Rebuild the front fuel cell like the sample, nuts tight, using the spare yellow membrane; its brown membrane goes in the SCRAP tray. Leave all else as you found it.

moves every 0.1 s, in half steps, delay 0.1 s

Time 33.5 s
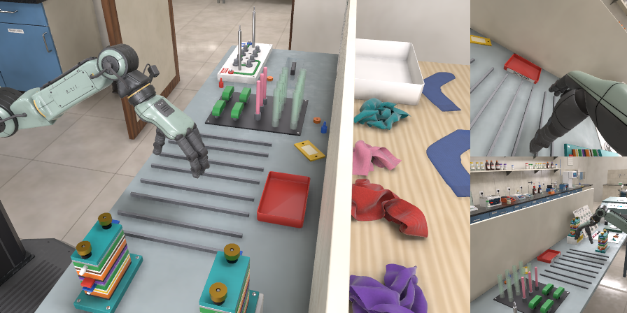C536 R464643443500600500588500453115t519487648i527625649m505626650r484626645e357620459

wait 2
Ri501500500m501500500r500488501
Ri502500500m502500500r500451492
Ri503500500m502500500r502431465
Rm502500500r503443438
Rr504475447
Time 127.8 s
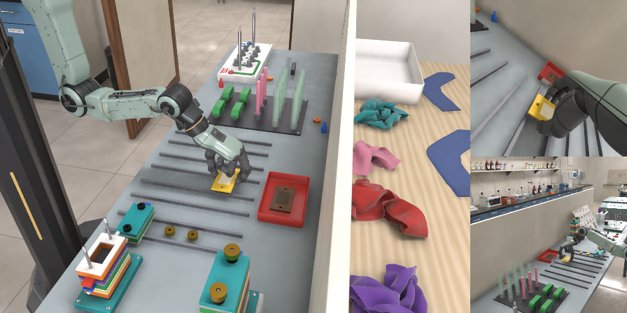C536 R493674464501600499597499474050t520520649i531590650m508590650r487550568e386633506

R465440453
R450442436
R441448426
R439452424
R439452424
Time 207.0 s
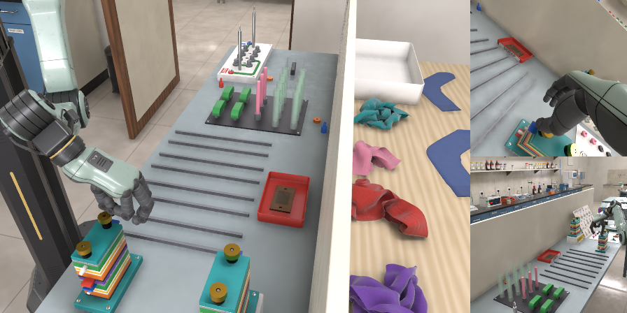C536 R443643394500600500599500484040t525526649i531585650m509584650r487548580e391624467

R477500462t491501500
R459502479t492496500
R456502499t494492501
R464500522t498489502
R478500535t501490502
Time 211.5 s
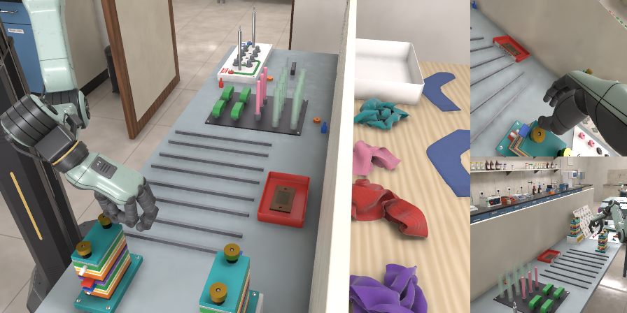C536 R445643390500600500599500484035t522530648i531585650m509584650r487548580e392622463

R452500503t498496501
R462500525t500496501
R477500539t502495501
R501500544t505496501
R525500540
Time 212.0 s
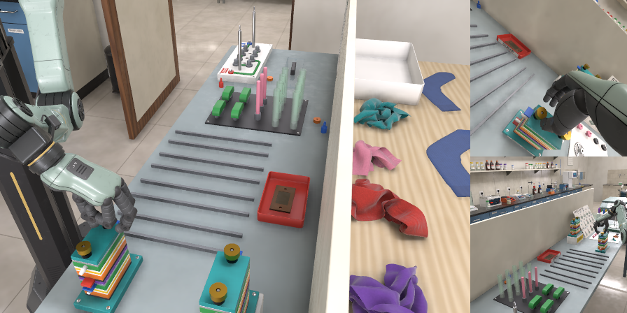C536 R434643390500600499599500484038t515528649i531585650m509584650r487548580e388624466

R543500521t505501500
R548500497t503504499
R540500475t501504499
R523500460t498504499
R497500456t495503499
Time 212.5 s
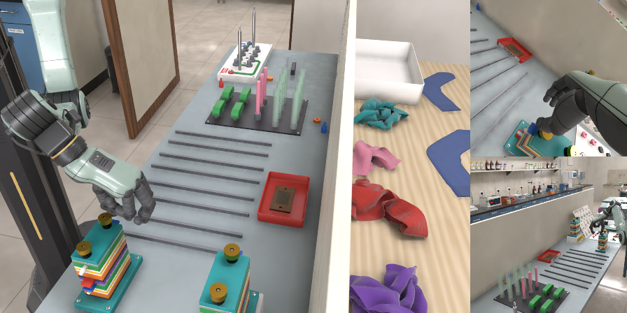C536 R443643394500600500599500484039t525526649i531585650m509584650r487548580e392624467

R473500462t494501500
R455500481t494498500
R450500502t496495501
R458502525t499493501
R475500540t501493501
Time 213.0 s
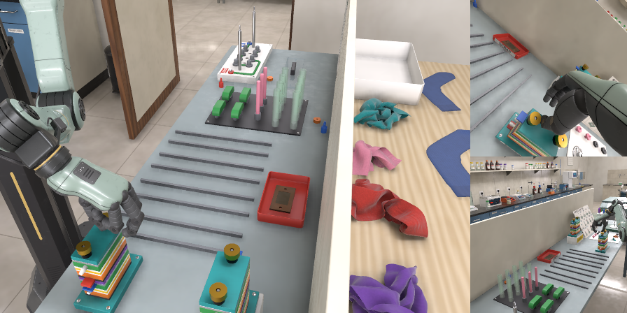C536 R437643386500600500599500484032t517533647i531585650m509584650r487548580e390622462

R503500544t503496501
R523500538t503499501
R521500521t503502500
Rt502504500
R500500500t501504500
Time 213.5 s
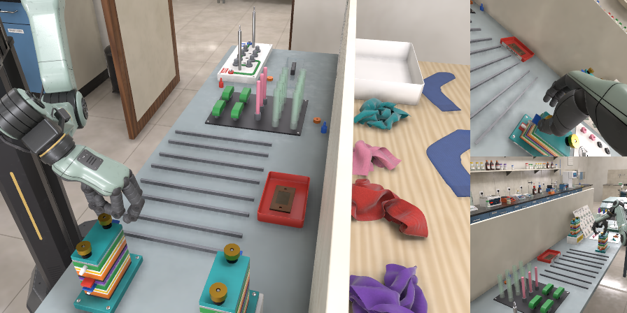C536 R437643396500600499599500484042t519524649i531585650m509584650r487548580e389625470

Rt501504500
R504500500t500504499
R522500496
R539500489t499503499
R536500474
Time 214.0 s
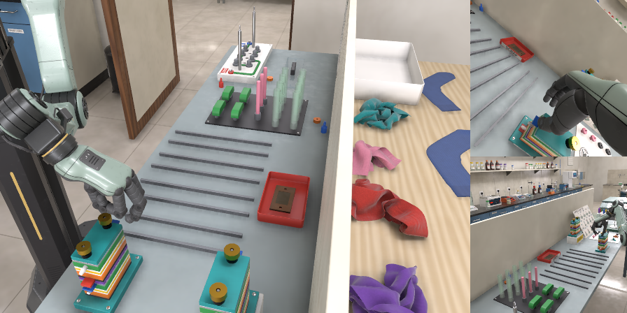C536 R438643396500600500599500484037t521528649i531585650m509584650r487548580e390625469

R523500461t497503499
R497500458t495501500
R475500462t497499500
R459500481t499497501
R454498503t500496501
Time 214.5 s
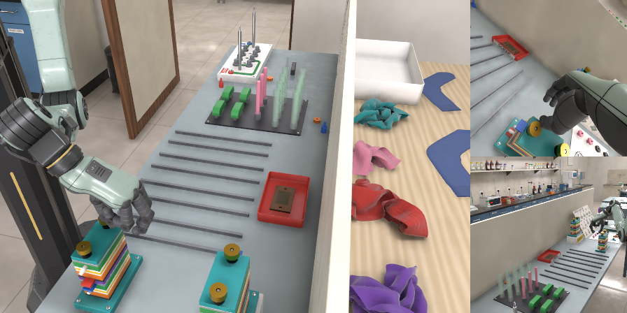C536 R443643388500600500599500484033t519533648i531585650m509584650r487548580e392621462

R462500527t501495501
R477500540
R503502544t504497500
R525500540t505500500
R543500521
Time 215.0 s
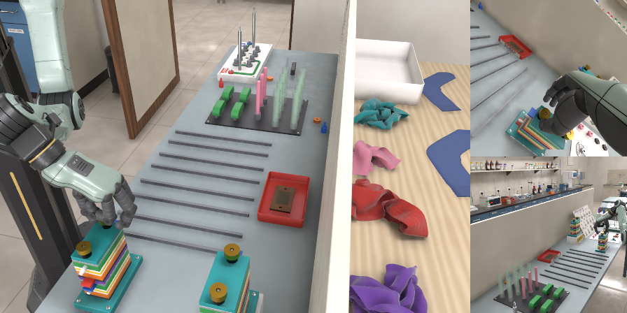C536 R434643391500600499599500484040t517526649i531585650m509584650r487548580e388625468

R548500497t502504500
R538500475t500504500
R521500461t498504500
R497500456
R475500462t495500499
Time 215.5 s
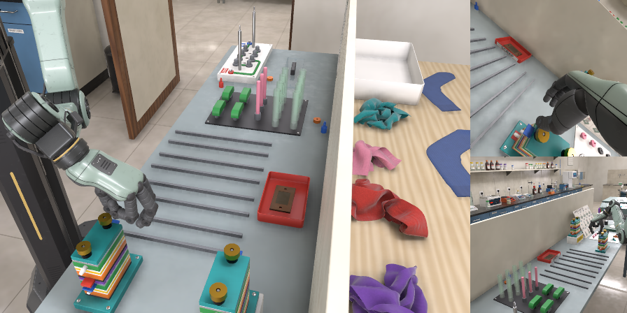C536 R444643393500600500599500484037t525528649i531585650m509584650r487548580e392623465

R455500481t495497500
R450500502t497495500
R460500525t499495501
R475500538
R482502531t503497500
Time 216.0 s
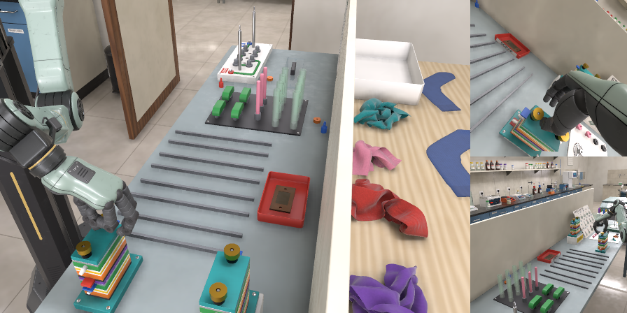C536 R435643388500600500599500484037t516529648i531585650m509584650r487548580e389623464

R485502513t503499500
R490502501t502501500
hold
R500498500t500502500
hold
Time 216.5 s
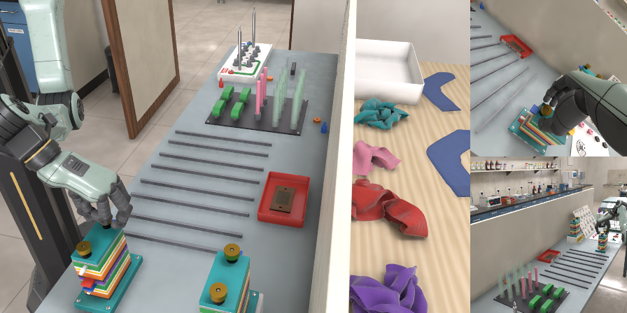C536 R432643392500600500599500484039t519527649i531585650m509584650r487548580e387625467

hold
hold
Rt500503500i500497500m500497500
Rt500505500i500495500m500495500
hold
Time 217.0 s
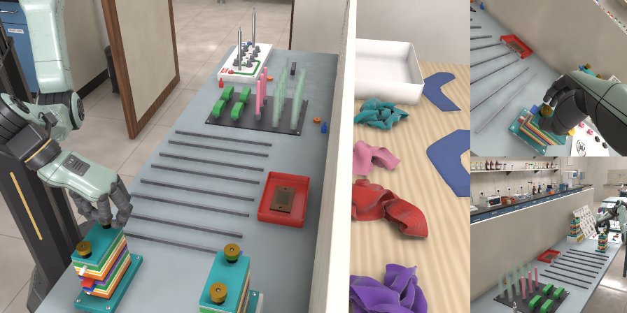C536 R432643392500600500599500484036t519529649i531584650m509584650r487548580e387624467

Rt500504500i500495500m500495500
Rt500504500i500495500m500495500
Rt500504500i500495500m500495500
Rt500499500i499495500m500495500
Ri500495500m500498500
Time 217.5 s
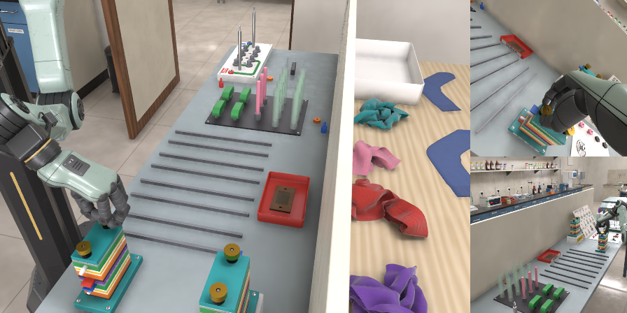C536 R432643392500600500599500484022t520535649i531576650m509575650r487548580e387624467

Rt500501500i500499500
Rt501513497i499495498m499495498r500500499
Rt502524493i498491496m499490495r500500496
Ri498490496
R500500500500510500500m499490496r500500496
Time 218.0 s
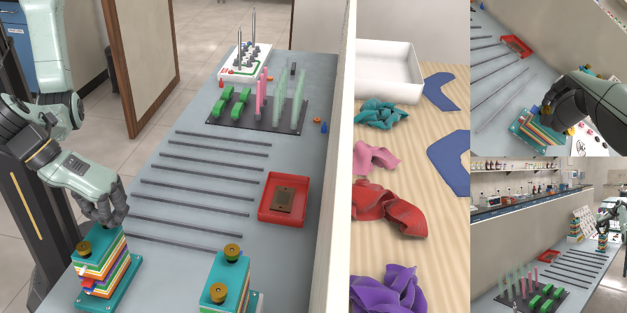C536 R432643392500600500599500484018t520536648i531573650m508573650r487548578e387625467

R500500500500530500500r500500497
R500498500500546500500r500500497
R500498500500550500500r500501497
R500500498500548500500
R500500498498548500500t505520494m500489495r500501497
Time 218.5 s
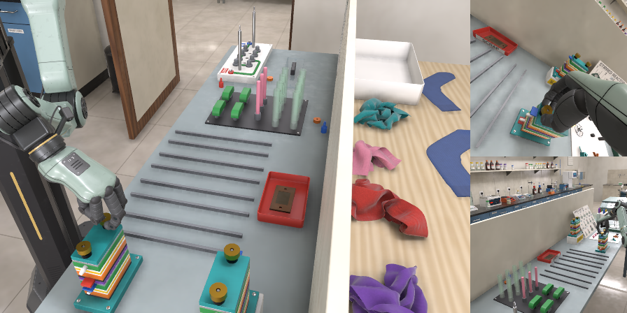C536 R432643392500600500590500456017t517537648i531571649m507574650r487549572e387627474

R500498500498550500500t506522493m500489495r500501497
R500498500500550500500t508524492i498490497m500488495r500501497
R500498498500550500500t509527491i498489497m500486494r500501498
R498498498500550500500t510528490i497489496m500485493r500502499
R498498500500550500500t511528490
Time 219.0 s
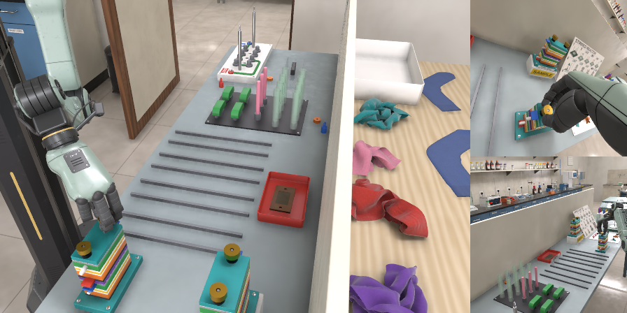C536 R432643392500600500564500423015t514538648i531570649m508573650r487550568e388630484

R498500500498550502500t513528490m499484493
R498498498500550502500
R496498498500550500500
R496500498500550500500t515528490m498483492
R494500498500550502500
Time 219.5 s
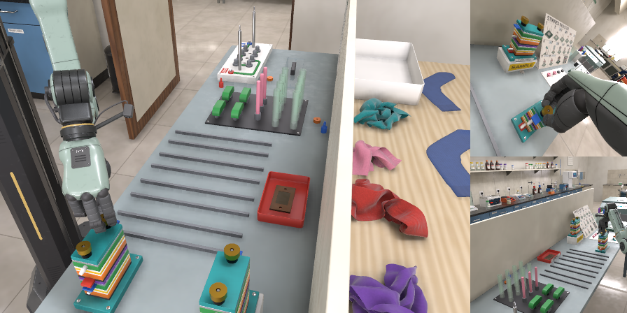C536 R433643392501600500519500402014t511538647i531569649m509575650r487552568e390631487

R494498500500540502500t520528490m498481491
R496498500502522500500
R502500500t519529489i497486495m500488494
R506500502i497484494m500492496
hold
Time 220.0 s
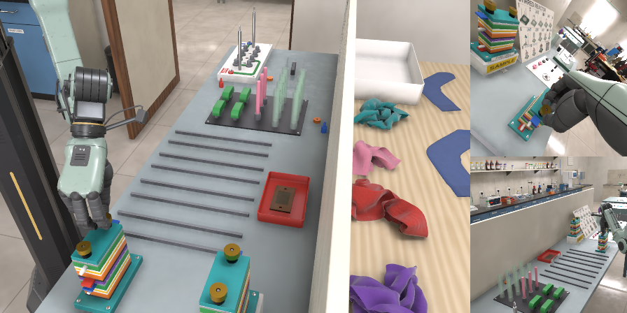C536 R431643392501600500491500400013t513538648i531572649m508568648r487552568e392630487

Rt510515496i498492497m499495498
Rt500499500i499500500m500499500
Rm500500499
Rt501499500i500501500m500500499
hold
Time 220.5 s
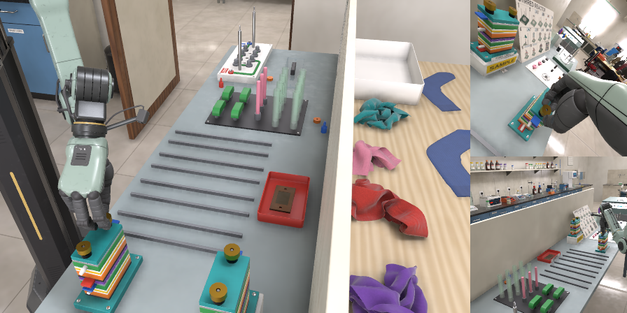C536 R431643392500600499491500400017t512537648i531574650m507570648r487552568e393630487

Rt502499500i500501500m500501500
Rt502495500i500505500m501505500r500500501
Rt505491501i499510500m501512501r500498505
Rt505492501i499510500m501515501r500499506
Rt504496501i500505500m501512501r500499506
Rt502499500i500501500m500503501r500499506
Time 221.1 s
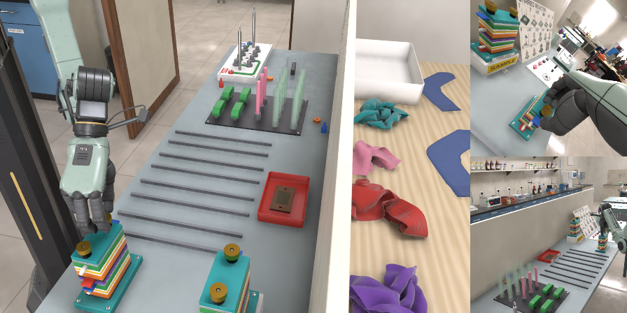C536 R432643392500600500491500400032t516530648i531582650m508580649r487551571e393630486

R498500500m500498501r500498505
Rr500498504
hold
hold
R502470504500496500500t501497500i500502500m500503499
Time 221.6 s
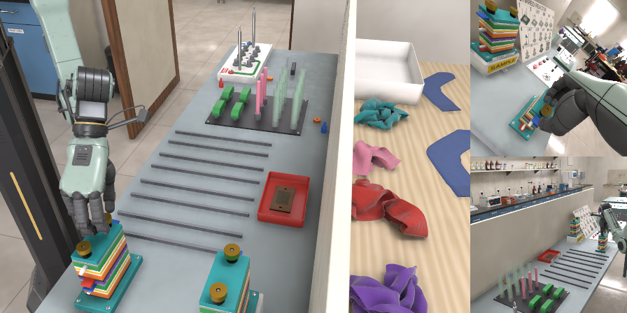C536 R432643392500600500491500400038t519528648i531585650m508585650r487548579e393630486

R503444510500492500500t501498500m500502499
R506446526500484500500t500496500i500504500m500504500
R511464543500474500500t500498500i500502500m500502500
R512476551500470500500t500497500i500503500m500503500
R512482553502468500500i500501500m500501500
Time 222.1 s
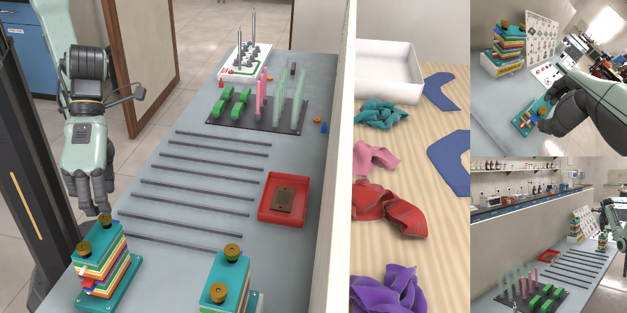C536 R433633396500600500501500400045t519524648i531588650m508588650r487548580e394630485

R510486553502468500500t500497500i500502500m500502500
R510486551500468500500t500498500
R513484549500468500500t500498500i500503500m500503500
R513486549502470500500i500502500m500502500
R511488543502474500500t500498500i500502500m500502500
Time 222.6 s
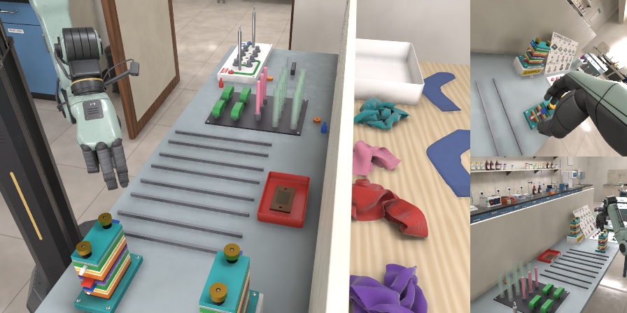C536 R436629411500600499531499405051t519521648i531591650m509591650r487548580e390632492

R508490535502478500500
R504492524502484500500
R503494516502490500500
R503498510502494500500
R502500506500496500500
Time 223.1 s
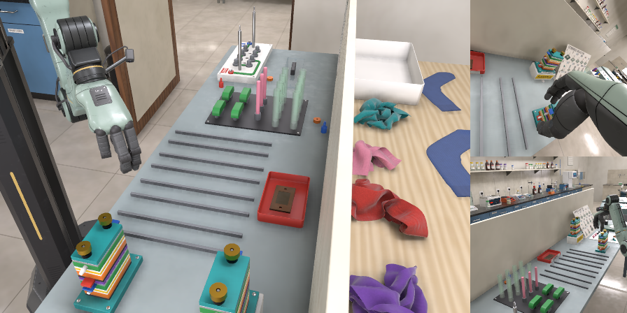C536 R438625421500600500550500414055t519519648i531593650m509593650r487548580e389632493

hold
hold
hold
hold
hold
